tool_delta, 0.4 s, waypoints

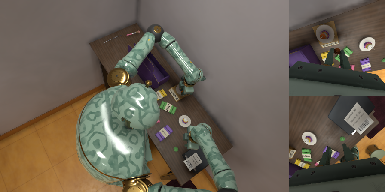R 316 1051 206, -2 100 2, -11 2 -99, 36. L 322 1069 509, -1 100 1, 6 1 -100, 20. Base. Camera 1200, 7 91 40, 100 -8 0

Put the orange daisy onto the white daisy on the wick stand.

R498520496498503495500 L526605520499501502497 B500500500
